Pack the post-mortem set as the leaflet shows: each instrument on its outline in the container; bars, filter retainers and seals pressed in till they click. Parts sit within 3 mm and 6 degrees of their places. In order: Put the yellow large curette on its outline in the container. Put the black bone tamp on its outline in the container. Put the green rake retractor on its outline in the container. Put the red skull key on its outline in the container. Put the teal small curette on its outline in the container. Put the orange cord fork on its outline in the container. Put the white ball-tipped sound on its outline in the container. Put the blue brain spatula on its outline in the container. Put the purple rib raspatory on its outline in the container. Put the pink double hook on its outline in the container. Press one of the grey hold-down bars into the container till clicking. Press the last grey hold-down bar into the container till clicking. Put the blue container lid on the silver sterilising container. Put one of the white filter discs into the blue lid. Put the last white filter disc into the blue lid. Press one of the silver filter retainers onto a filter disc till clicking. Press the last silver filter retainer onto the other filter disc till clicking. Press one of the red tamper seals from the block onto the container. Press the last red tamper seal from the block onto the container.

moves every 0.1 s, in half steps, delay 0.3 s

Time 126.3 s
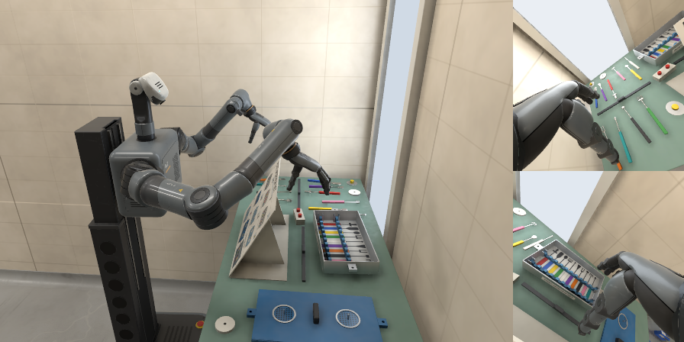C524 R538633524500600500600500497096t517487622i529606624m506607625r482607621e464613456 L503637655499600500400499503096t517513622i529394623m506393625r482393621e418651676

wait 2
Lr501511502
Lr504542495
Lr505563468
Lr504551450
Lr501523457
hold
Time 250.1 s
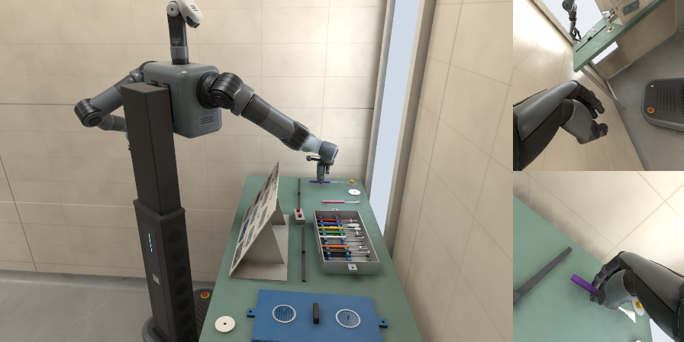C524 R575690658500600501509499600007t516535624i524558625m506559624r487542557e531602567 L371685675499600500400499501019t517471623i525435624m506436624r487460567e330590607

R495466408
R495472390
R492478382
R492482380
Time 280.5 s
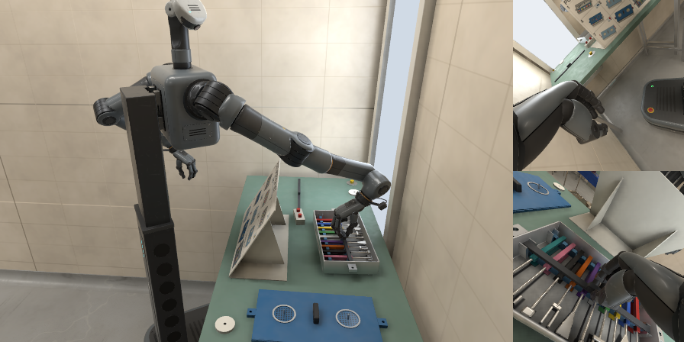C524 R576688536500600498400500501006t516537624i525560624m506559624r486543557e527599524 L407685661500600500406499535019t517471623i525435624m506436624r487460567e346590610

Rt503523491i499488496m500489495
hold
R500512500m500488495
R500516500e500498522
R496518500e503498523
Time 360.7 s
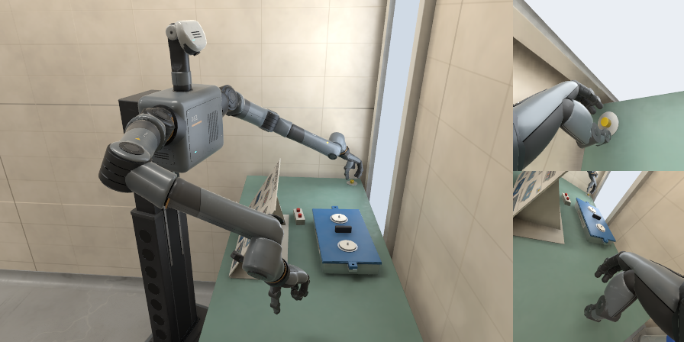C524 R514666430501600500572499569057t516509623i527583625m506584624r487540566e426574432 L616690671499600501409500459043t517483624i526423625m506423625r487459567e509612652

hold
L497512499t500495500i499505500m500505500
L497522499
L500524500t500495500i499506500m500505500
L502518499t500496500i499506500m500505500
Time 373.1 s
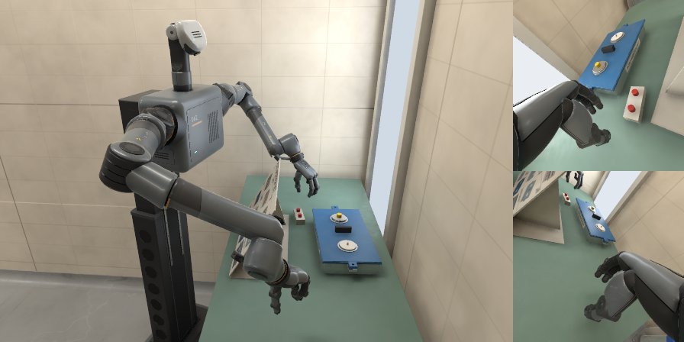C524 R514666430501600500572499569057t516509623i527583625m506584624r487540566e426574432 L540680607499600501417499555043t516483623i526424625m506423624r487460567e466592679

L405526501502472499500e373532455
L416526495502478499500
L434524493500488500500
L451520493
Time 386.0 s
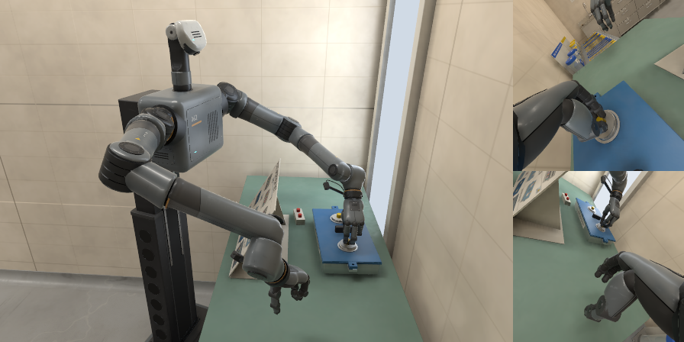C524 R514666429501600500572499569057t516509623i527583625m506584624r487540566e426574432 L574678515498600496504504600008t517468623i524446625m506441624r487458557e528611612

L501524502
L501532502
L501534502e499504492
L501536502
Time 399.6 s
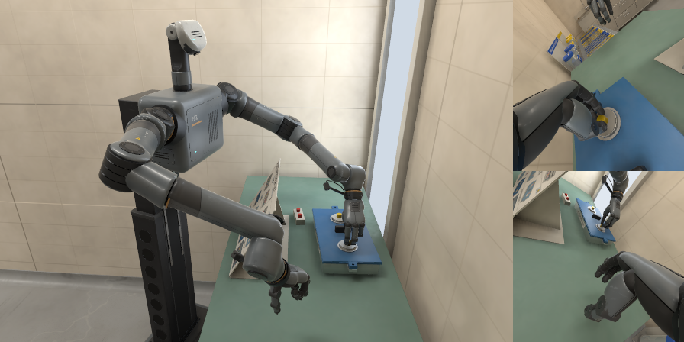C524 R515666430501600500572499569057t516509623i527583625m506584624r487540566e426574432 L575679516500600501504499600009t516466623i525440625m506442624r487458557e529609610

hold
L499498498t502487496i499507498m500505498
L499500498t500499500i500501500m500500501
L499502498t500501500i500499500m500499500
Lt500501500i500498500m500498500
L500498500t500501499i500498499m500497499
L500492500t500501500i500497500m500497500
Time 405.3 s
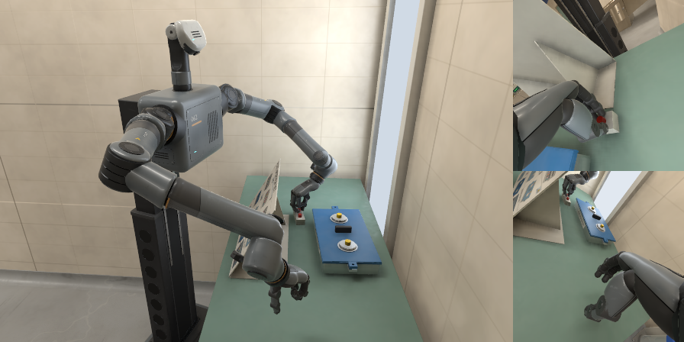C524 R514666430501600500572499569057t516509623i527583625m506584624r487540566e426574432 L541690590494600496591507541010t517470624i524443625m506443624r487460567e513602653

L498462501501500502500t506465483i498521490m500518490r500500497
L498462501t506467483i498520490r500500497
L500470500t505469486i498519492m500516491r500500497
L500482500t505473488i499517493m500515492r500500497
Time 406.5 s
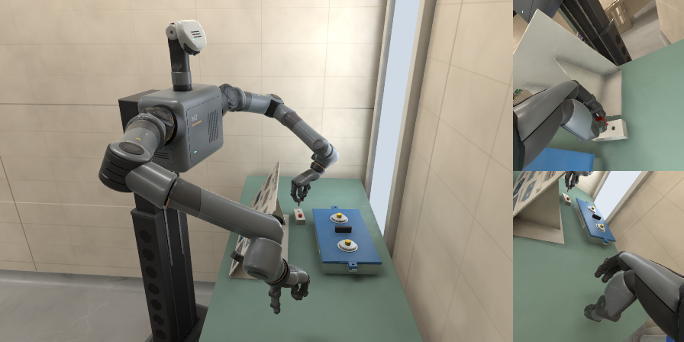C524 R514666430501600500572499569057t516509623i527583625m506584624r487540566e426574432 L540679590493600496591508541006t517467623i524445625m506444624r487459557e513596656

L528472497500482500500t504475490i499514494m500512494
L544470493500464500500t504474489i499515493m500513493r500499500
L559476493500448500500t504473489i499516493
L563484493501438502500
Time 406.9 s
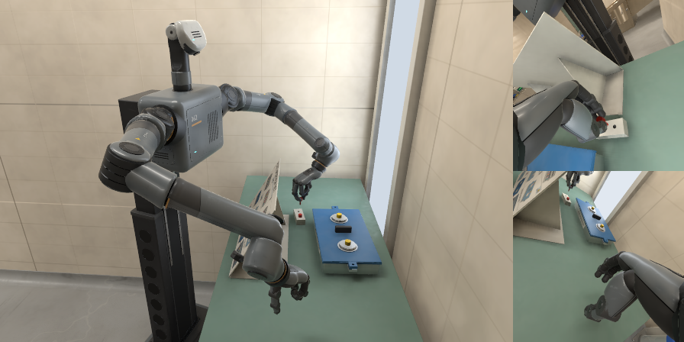C524 R514666429501600500572499569057t516509623i527583625m506584624r487540566e426574432 L545675590494600496586508550005t517467622i524445624m506445624r486458556e513594656

L563490493501434502500t504474489
L563494491500434500500
L563498491500434500500t504476490i499515494e494488508
L561502492500440500500
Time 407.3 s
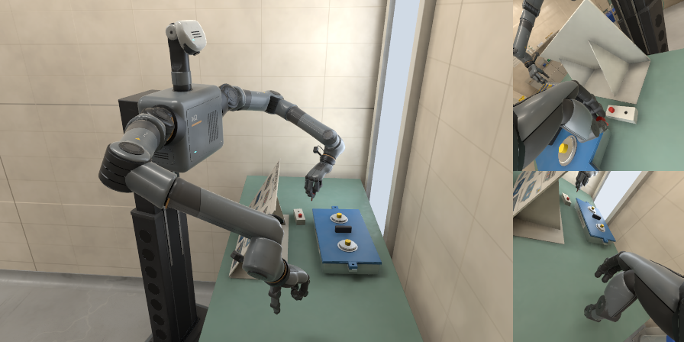C524 R514666430501600500572499569057t516509623i527583625m506584624r487540566e426574432 L557672588495600494559508580005t517466622i524445624m506444624r486457557e512592658

L557506493499446498500
L551512493497458499500t504477491i499514494m500512494
L542514494500472500500
L528514497500486500500t503479492m500511494
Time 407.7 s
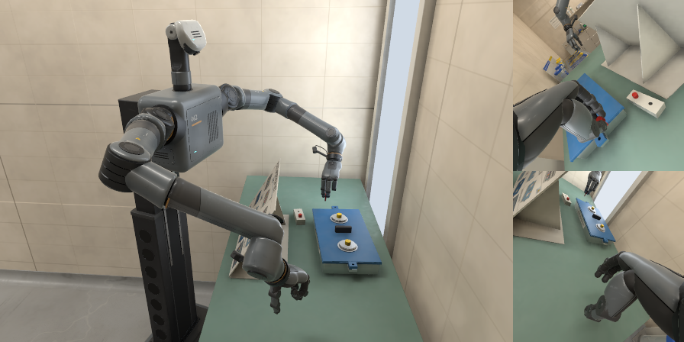C524 R514666429501600500572499569057t516509623i527583625m506584624r487540566e426574432 L572672586498600492514508599005t517466622i524445625m506444624r486457557e512591659

L514512497t503482494i499512495m500510495
L506508498t502487496i499509496m500507496
hold
L500500500i499509497
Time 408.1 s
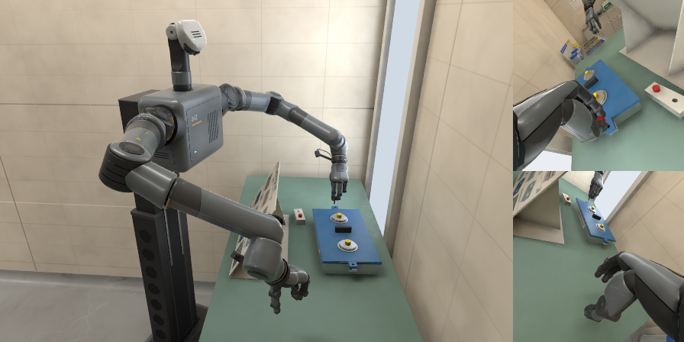C524 R514666430501600500572499569057t516509623i527583625m506584624r487540566e426574432 L577675586498600491505509600005t517467623i524445625m506445624r486457557e513594656

Lt502484495
L500502500t503483494i499510496m500508496
L500502500i499511496
Lt503482494
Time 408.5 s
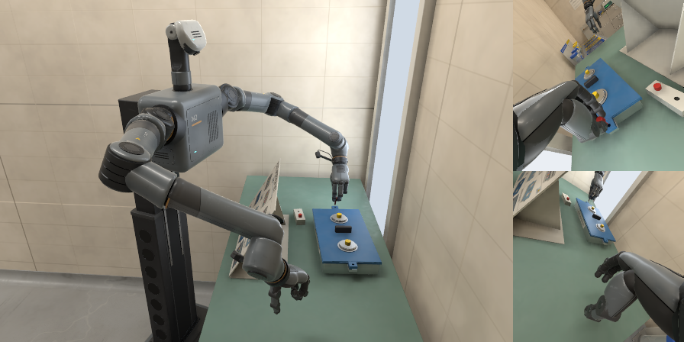C524 R514666430501600500572499569057t516509623i527583625m506584624r487540566e426574432 L577675585499600492505509600006t517467623i524444625m506445624r486457557e513595656

hold
hold
L499504498
L499510498t502484494
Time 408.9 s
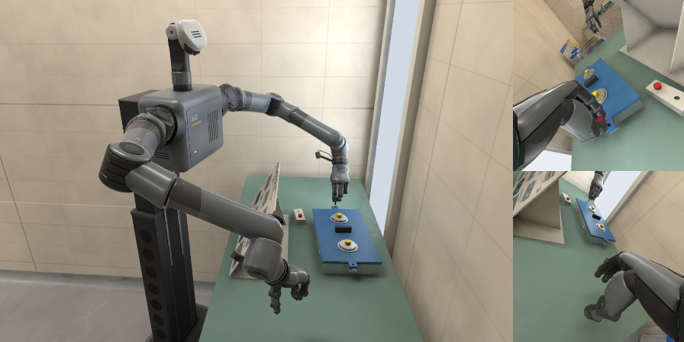C524 R514666430501600500572499569057t516509623i527583625m506584624r487540566e426574432 L577676585499600492505509600006t517467623i524445625m506445624r486457557e513595656

L499514498
L500516500
L500516500
L500516500
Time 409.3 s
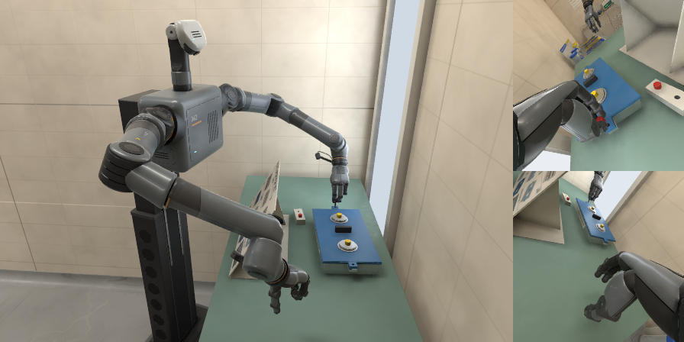C524 R514666430501600500572499569057t516509623i527583625m506584624r487540566e426574432 L577677585499600492505508600006t517467623i524445625m506445624r486457557e514596655

L500516500
L500514500t502483494i499511495
L500514500
L499514503
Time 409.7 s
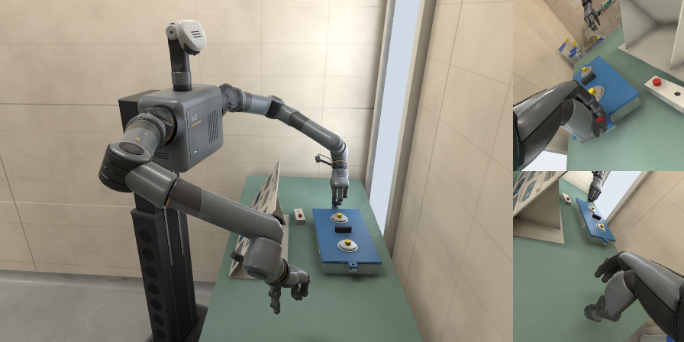C524 R514666429501600500572499569057t516509623i527583625m506584624r487540566e426574432 L577681585499600491505509599006t517467622i524445625m506445624r486457557e514598654

L499508503t503482494m500509496
Lt503478492i499515494m500511494
L501508504t504474489i499517493m500513493
Lt504472488i499518492m500514492
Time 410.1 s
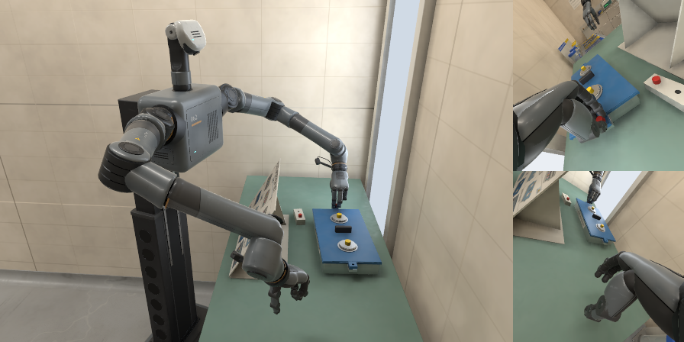C524 R514666429501600500572499569057t516509623i527583625m506584624r487540566e426574432 L577682585499600491505509599006t517467622i524444625m506444624r486457557e514599654

hold
L501510504t504473489
L501514504t503475489i499517492
L501520504t503476490i499516493m500513493
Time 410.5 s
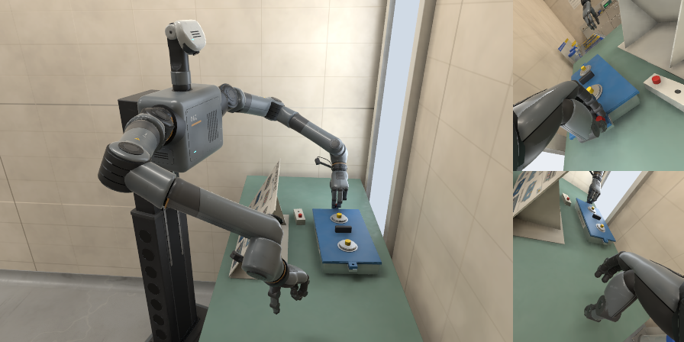C524 R514666429501600500572499569057t516509623i527583625m506584624r487540566e426574432 L577683585499600491505509599005t517466622i524444625m506445623r486457557e514599654

L501526504
L501528504t503476491m500512494
L502528506501500502500t503475490i499514494m500511494
hold
hold
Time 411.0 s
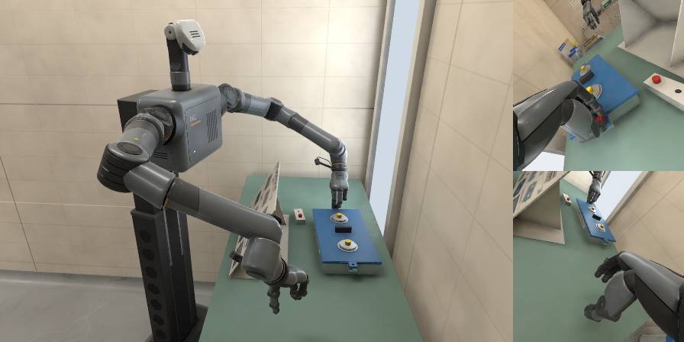C524 R514666429501600500572499569057t516509623i527583625m506584624r487540566e426574432 L577683584499600491505509599005t517466622i524445624m506445623r486457557e514600653

L502518506
L502508506e499490504
L501500504
L501496504i499516493m500512493
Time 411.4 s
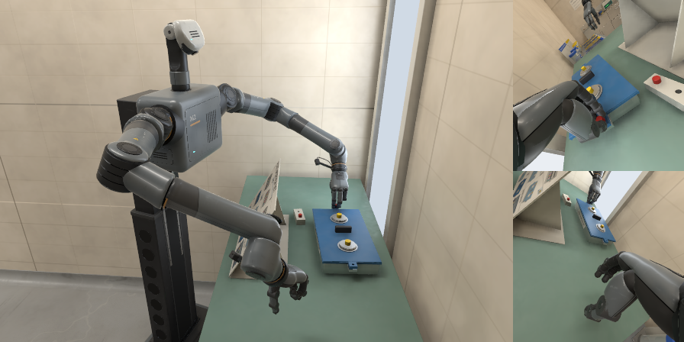C524 R514666429501600500572499569057t516509623i527583625m506584624r487540566e426574432 L577683585499600490505510599005t517466622i524444624m506444623r486457557e514600653

L501494504
hold
hold
Lt501488496i499508497m500507497
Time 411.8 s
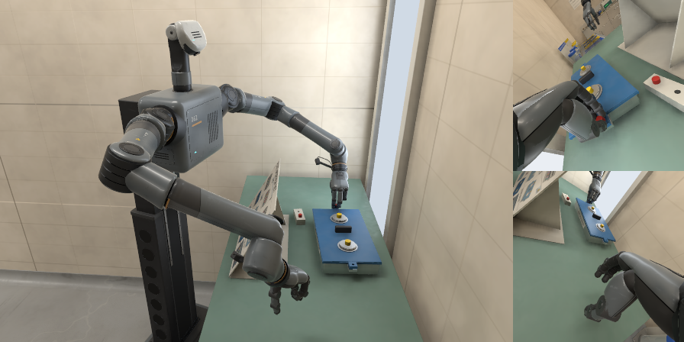C524 R514666429501600500572499569057t516509623i527583625m506584624r487540566e426574432 L577683585498600491505509599005t517465622i524444625m506444624r486457557e514599654

L503498501t501500500i500501500m500501500
Lt500501500i500499500m500499500
L501500502t500501500i500499500m500498500
L501498502t500502499i500499499m500498499
L501492502t500503500i500498500m500498500
L500476500t500508501i501490499m500491500r500501504
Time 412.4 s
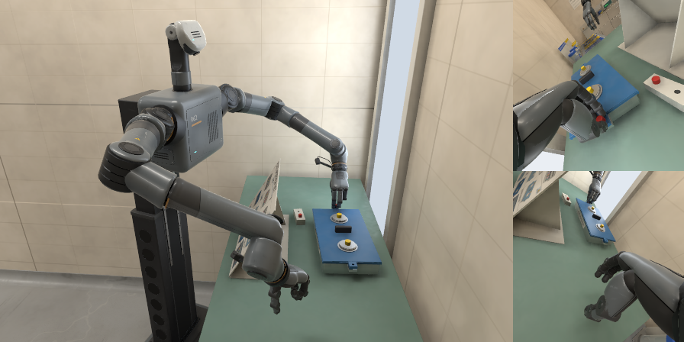C524 R514666429501600500572499569057t516509623i527583625m506584624r487540566e426574432 L577683585498600491505509599010t517467622i525441625m506441624r486457557e514599654

L500462500t499506501i501489499m500490500r500501505
L500458500i501493499m500493500r500501505
L498462501i500498500r500501505
L500470500i500501500r500501504
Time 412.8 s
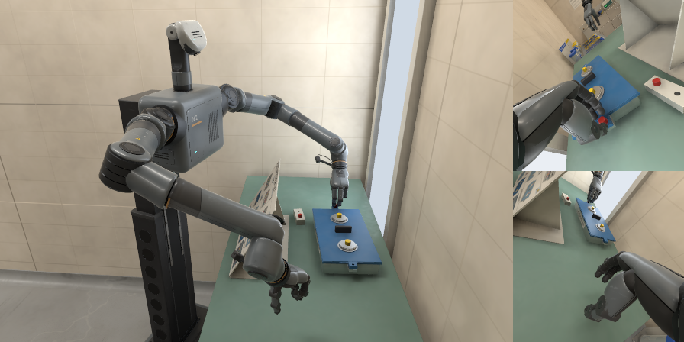C524 R514666430501600500572499569057t516509623i527583625m506584624r487540566e426574432 L577677585499600491505509599026t517474623i526431624m506432624r487458561e514596655

L500480500m500501500r500501504
L500490500i500501500
hold
hold
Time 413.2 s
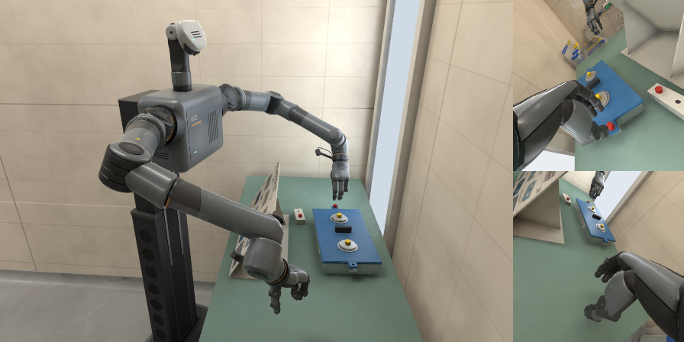C524 R514666430501600500572499569057t516509623i527583625m506584624r487540566e426574432 L577671585499600491505509599027t517474623i526431624m506431624r487459565e513593657

L477500495500508500500t500504500i500496500m500496500
L453502493500518500500t500507500i501493500m500493500
L432506492500532500500
L418510490501548497500e499496503
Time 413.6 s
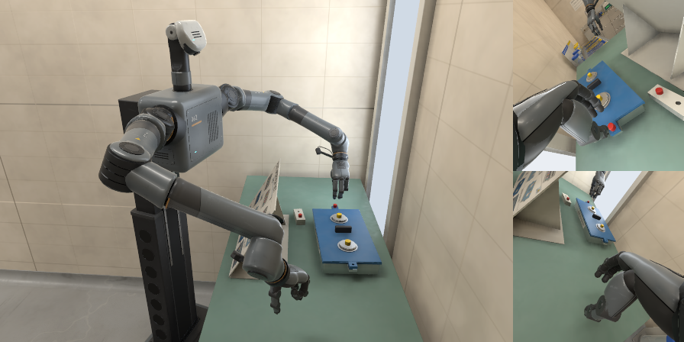C524 R514666430501600500572499569057t516509623i527583625m506584624r487540566e426574432 L574671584498600491509509599030t516476623i526429624m506430624r487459567e513592658

L415514487501558497500
L415520487502560499500
L420528487500556500500
L428534488500548500500
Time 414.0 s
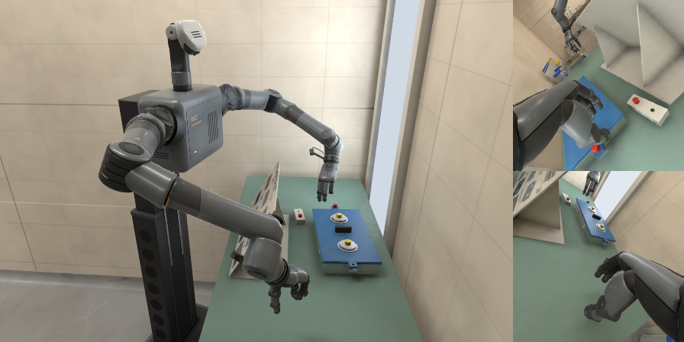C524 R514666430501600500572499569057t516509623i527583625m506584624r487540566e426574432 L557674582497600493544508589040t516481623i526425624m506425624r487459567e512592659

L444538492500534500500
L462538494500520500500
L478530497500510500500
L491520499
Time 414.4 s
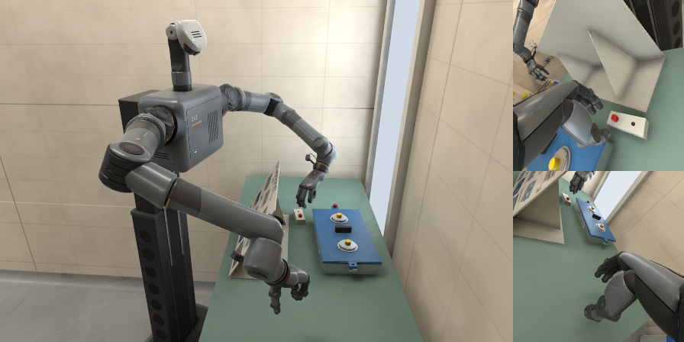C524 R514666429501600500572499569057t516509623i527583625m506584624r487540566e426574432 L544680580495600494569507572040t516481623i526424624m506425624r487459567e512596657

L498510501
L501504502
hold
L500500500
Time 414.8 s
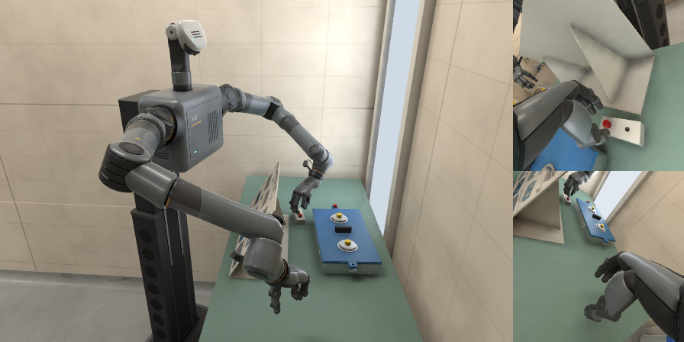C524 R514666430501600500572499569057t516509623i527583625m506584624r487540566e426574432 L541685580495600495572507569040t516481623i526424624m506425624r487459567e512599656

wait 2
L502512499t500496500i500504500m500504500
L501524497
L499524498t500496500i500504500m500504500
L500518500t500497500i500504500m500504500
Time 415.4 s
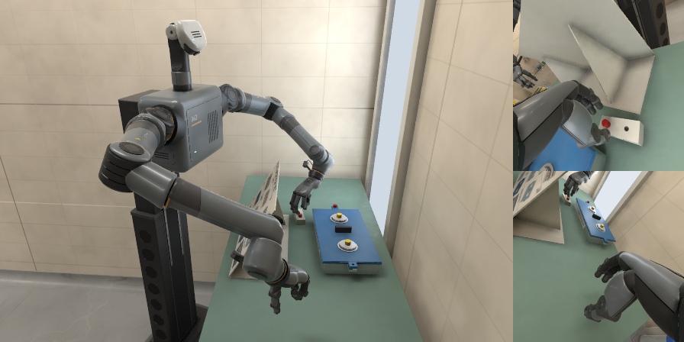C524 R514666430501600500572499569057t516509623i527583625m506584624r487540566e426574432 L541685580495600495572507569040t516481623i526425624m506425624r487459567e512600655

L500512500t500497500i500504500m500504500
L500506500i500504500m500504500e504496499
Lt500497500i500504500m500504500
L500502500i500504500m500504500
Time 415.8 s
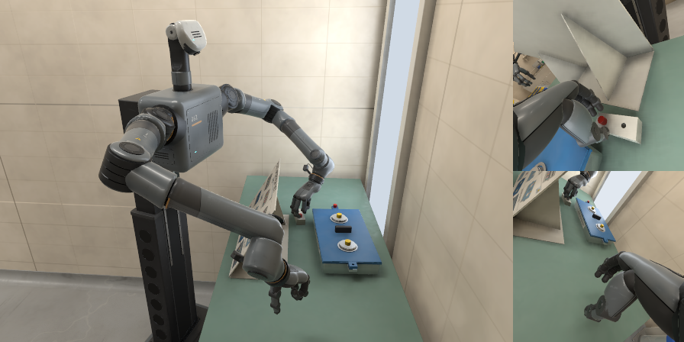C524 R514666430501600500572499569057t516509623i527583625m506584624r487540566e426574432 L541690579495600495572507569029t517476623i526431624m506431624r487459567e512603654

L500500500t500497500i500504500m500504500
Lt500501500i500504500m500504500
Li500504500m500504500
Li500504500m500504500
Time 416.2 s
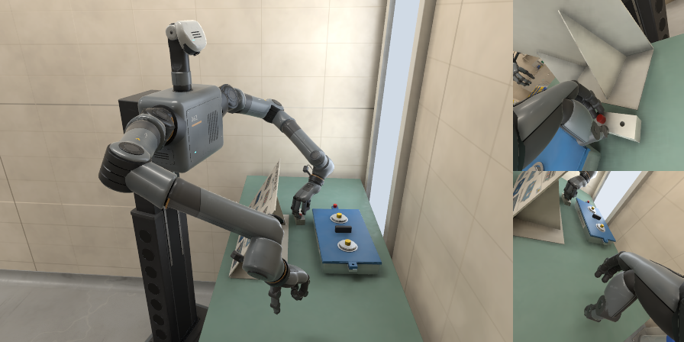C524 R514666429501600500572499569057t516509623i527583625m506584624r487540566e426574432 L541691579495600495572507569022t516474623i525435624m506436624r487459567e513602654

L500496500i500504500m500504500
L500488500i500504500m500503500
L500476500t501489498i500504498m500504498r500500499
L500466500t503473492i499511496m500510495r500500497
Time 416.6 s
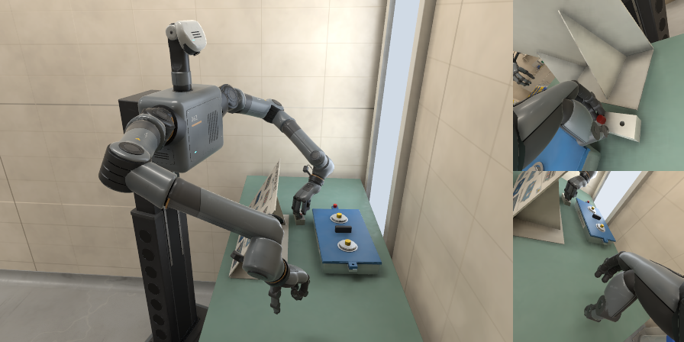C524 R514666429501600500572499569057t516509623i527583625m506584624r487540566e426574432 L541691579495600495572507569019t516475623i525440624m506441624r487459567e513602654

L498462501t500497501i500500501m500500501r500500501
L498462501t499503502r500500501
L500470500t499505504
L500480500t500499501i500499500
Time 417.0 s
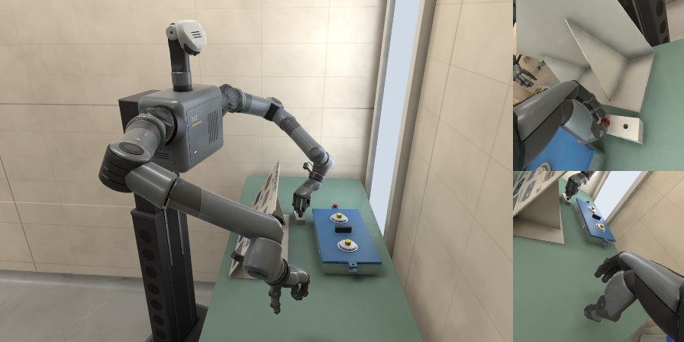C524 R514666430501600500572499569057t516509623i527583625m506584624r487540566e426574432 L541685579495600495572507569000t518460620i524447622m506448621r487459565e512598656

Lt501496499i500503499m500502499
L500496500t500497500i500500499m500500499
Li500499500m500499500
Lm500499501
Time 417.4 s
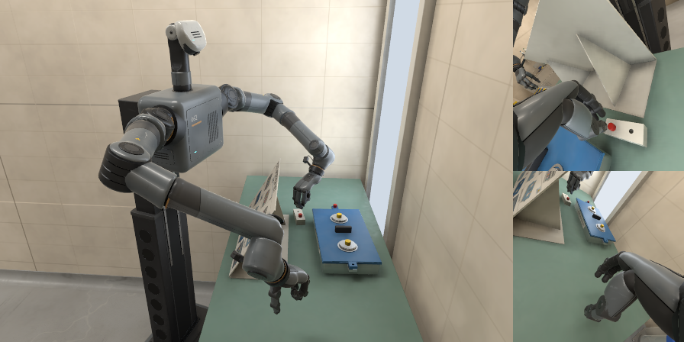C524 R514666430501600500572499569057t516509623i527583625m506584624r487540566e426574432 L541679579495600495572507569004t517464623i524444624m506444625r487460566e512596657

hold
hold
L501508502t500503500i500497500m500497500
L501516504t500509500i501492500m500491500
L501518504t500514500i501487500m500486500
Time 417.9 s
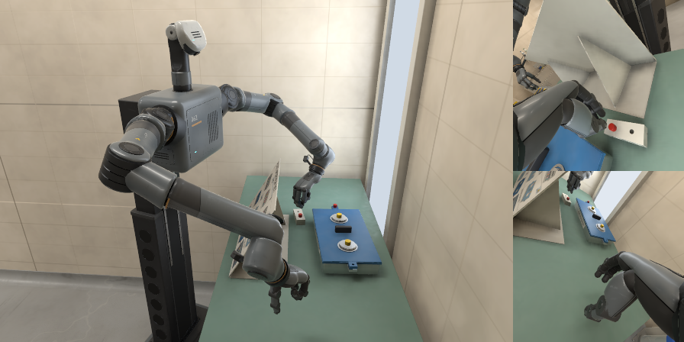C524 R514666430501600500572499569057t516509623i527583625m506584624r487540566e426574432 L541679579495600495572507569003t517463624i524443624m506444625r487460566e512596657

L501518502t500513500i501488500m500488500
L500516500t500508500
L500512500
L500508500
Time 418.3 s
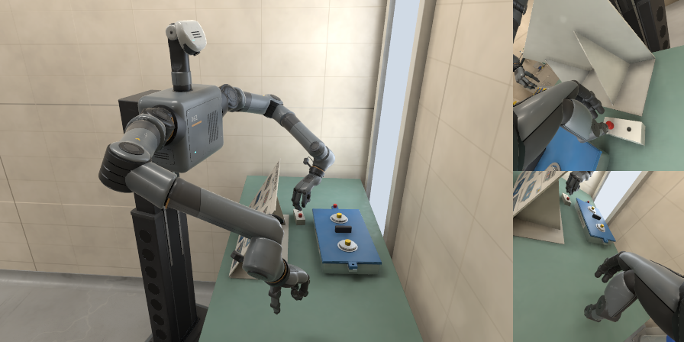C524 R514666430501600500572499569057t516509623i527583625m506584624r487540566e426574432 L542683580495600495572507569027t517475624i526431624m506431625r487460566e512598656

L500506500
hold
L500502500
hold
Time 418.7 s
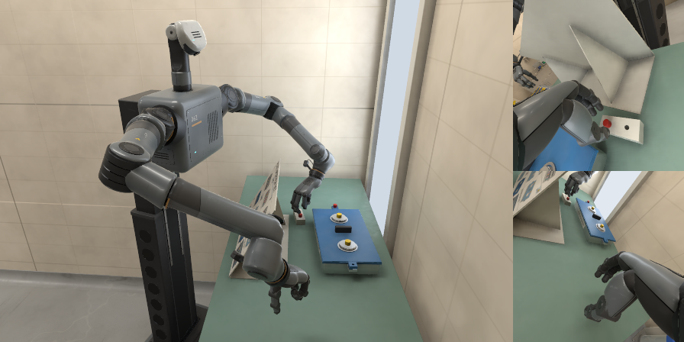C524 R514666429501600500572499569057t516509623i527583625m506584624r487540566e426574432 L542685580495600495572507569033t517478624i526428624m506428625r487460566e512599656

hold
hold
L498512501t500494500i500504500m500505500
L498524501
L498526501t500494500i500504500m500505500
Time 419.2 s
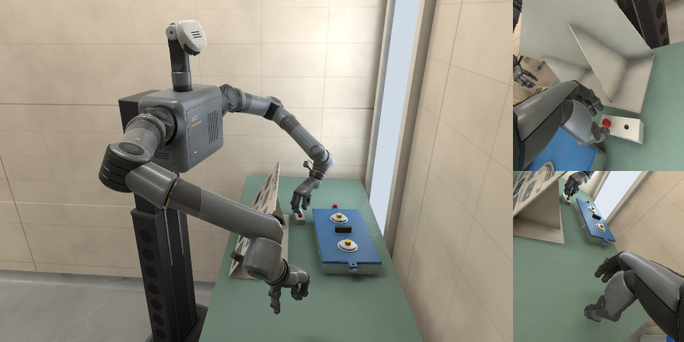C524 R514666429501600500572499569057t516509623i527583625m506584624r487540566e426574432 L542685580495600495572507569033t517478624i526428624m506428625r487460566e512599656

L500518500t500495500i500504500m500506500
L500510500t500496500i500504500m500505500
L500504500t500496500i500504500m500506500
L500504500t500495500i500504500m500506500
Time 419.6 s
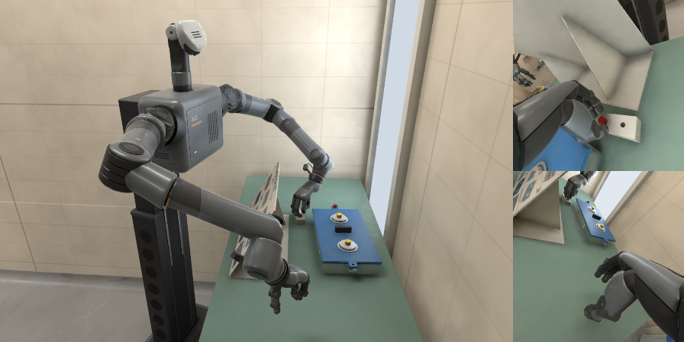C524 R514666430501600500572499569057t516509623i527583625m506584624r487540566e426574432 L541690580495600495572507569021t517471624i525433624m506435625r487460566e512602654

Lt500495500i500504500m500505500
Lt500495499i500504500m500501499
L498502501i500504500m500500499
Lt500499499i500504500
